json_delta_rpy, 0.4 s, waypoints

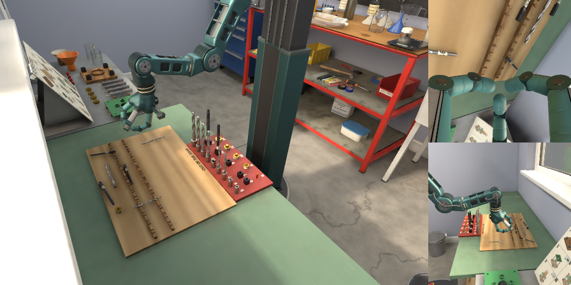R 587 88 92, 59 3 -81, 81 -2 59, 16, tips 0 -16 136, 15 8 136, -14 8 136. Base. Camera 667 969 657, -35 -72 -60, -91 42 1

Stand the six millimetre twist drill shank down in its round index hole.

{"arm": {"position": {"x": -38.8, "y": 22.8, "z": -9.7}, "rotation": {"roll": -14.7, "pitch": 10.4, "yaw": 46.7}, "thumb": {"thumb_x": 0.0, "thumb_y": 0.0, "thumb_z": 0.1}, "index": {"index_x": -0.3, "index_y": 0.2, "index_z": 0.0}, "middle": {"middle_x": 0.4, "middle_y": 0.4, "middle_z": 0.1}}, "base": {"forward": -0.1, "left": 0.0, "turn_left": 0.0}}
